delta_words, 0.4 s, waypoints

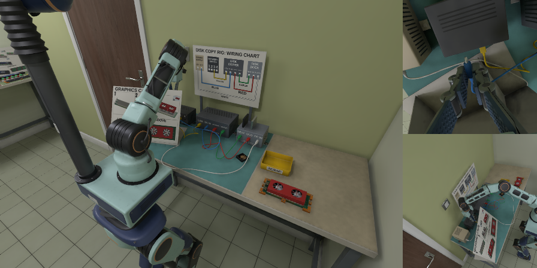R -180 511 1137, -6 99 -10, 85 0 -52, 10. Base. Camera 1527, -1 56 83, 100 2 0

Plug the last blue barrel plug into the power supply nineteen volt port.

R left 114 down 21 away 46 tipaway 0 close 10 B500500500
